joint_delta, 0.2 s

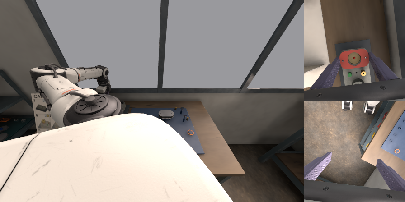R joints 132 5 -104 69 132 -97 61, 441 5 423, 0 0 -100, 0 100 0, 128. L joints 89 126 -107 69 84 -75 -74, -27 785 92, -19 10 -98, 35 94 3, 80. Torso joints 384. Base. Head 70 38. Camera 100 81 586, 27 74 -61, 94 -34 0

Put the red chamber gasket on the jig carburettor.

R500500500500500500500500 L508498485497499510502497 B500500500 E500500
